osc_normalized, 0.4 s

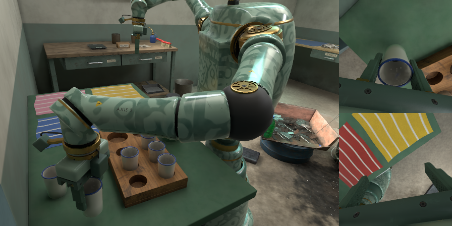R 406 -388 1062, 5 0 -100, 0 -100 0, 110. L 498 430 897, -1 0 -100, -42 -91 0, 51. Base. Camera 383 805 1297, -13 -88 -45, -99 11 6

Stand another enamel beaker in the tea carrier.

[0.000, 0.000, 0.000, 0.000, 0.000, 0.000, -1.00, -0.290, -0.265, 0.122, -0.013, 0.002, 0.001, 0.16, 0.000, 0.000, 0.000]
